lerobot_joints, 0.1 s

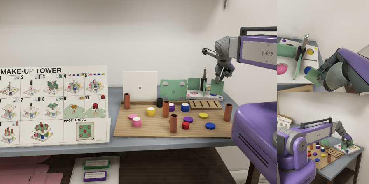R joints -1 81 54 -25 -54 60, 681 -31 114, 7 13 -99, 69 -72 -4, 0, tips 15 39 122, 24 54 121, 6 55 122, -8 29 65, -17 31 56. Torso joints 695. Base. Camera -376 524 538, 91 -13 -39, -14 -99 -1
{"j1.pos": -1.5, "j2.pos": 81.5, "j3.pos": 53.9, "j4.pos": -25.2, "j5.pos": -54.3, "j6.pos": 60.5, "grip.pos": 1, "thumb_x.pos": 15.1, "thumb_y.pos": 39.2, "thumb_z.pos": 121.6, "index_x.pos": 23.9, "index_y.pos": 54.5, "index_z.pos": 121.1, "middle_x.pos": 6.3, "middle_y.pos": 54.9, "middle_z.pos": 122.1, "ring_x.pos": -7.8, "ring_y.pos": 28.7, "ring_z.pos": 64.7, "little_x.pos": -17.0, "little_y.pos": 31.3, "little_z.pos": 56.3, "t1.pos": 694.8, "forward.pos": 0.0, "left.pos": 0.0, "turn_left.pos": 0.0}

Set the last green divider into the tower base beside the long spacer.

{"j1.pos": 6.5, "j2.pos": 81.1, "j3.pos": 71.1, "j4.pos": -6.9, "j5.pos": -44.4, "j6.pos": 29.1, "grip.pos": 0, "thumb_x.pos": 16.1, "thumb_y.pos": 50.8, "thumb_z.pos": 117.2, "index_x.pos": 22.5, "index_y.pos": 48.8, "index_z.pos": 119.3, "middle_x.pos": 5.8, "middle_y.pos": 49.1, "middle_z.pos": 119.2, "ring_x.pos": -7.9, "ring_y.pos": 28.7, "ring_z.pos": 63.6, "little_x.pos": -16.6, "little_y.pos": 31.5, "little_z.pos": 56.8, "t1.pos": 694.8, "forward.pos": 0.0, "left.pos": 0.0, "turn_left.pos": 0.0}
